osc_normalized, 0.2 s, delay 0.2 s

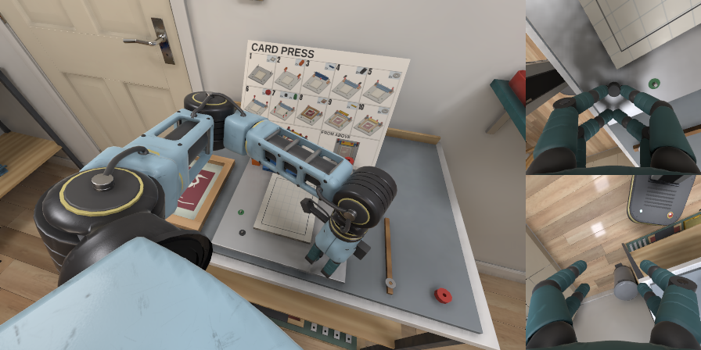R 336 -325 152, 0 1 -100, -13 99 1, 70, tips 19 -43 131, 19 43 131, -19 43 131, -19 -43 131. L 330 98 41, -4 1 -100, 100 0 -4, 13, tips 19 15 131, 19 -14 130, -19 -7 128, -19 6 128. Base. Head 47 50. Camera 105 55 535, 44 47 -77, 73 -68 0

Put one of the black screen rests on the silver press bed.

[0.000, 0.000, 0.000, 0.000, 0.000, 0.000, -0.25, 0.000, 0.000, 0.000, 0.000, 0.000, 0.000, 0.000, 0.000, 0.000, 0.000, 0.000, 0.000, 0.000, 0.002, 0.038, -0.002, -0.042, 0.000, 0.60, 0.000, 0.013, 0.002, 0.000, -0.013, 0.002, 0.000, -0.022, 0.002, 0.000, 0.022, 0.002, 0.000, 0.000, 0.000, 0.000, 0.000]
